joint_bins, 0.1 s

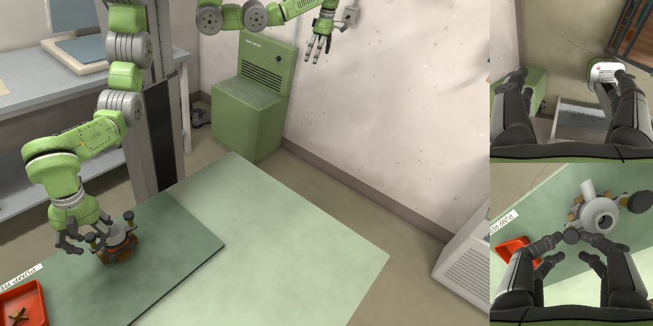R joints 62 9 28 74 124 143 12, 293 -598 121, 0 0 -100, 64 77 0, 24, tips 19 -20 147, 18 20 147, -18 19 146, -18 -19 146. L joints 39 -8 90 36 107 163 157, 418 473 287, 0 0 -100, 0 -100 0, 126, tips 18 74 147, 18 -74 147, -18 -74 147, -18 74 147. Torso joints 816. Base. Camera 775 -781 745, -35 67 -65, 85 52 8

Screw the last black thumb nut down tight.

129 130 124 130 126 130 155 12 128 132 126 128 123 126 128 122 126 128 134 126 128 128 128 128 128 128 128 255 128 128 128 128 128 128 128 128 128 128 128 128 128 128 128 128
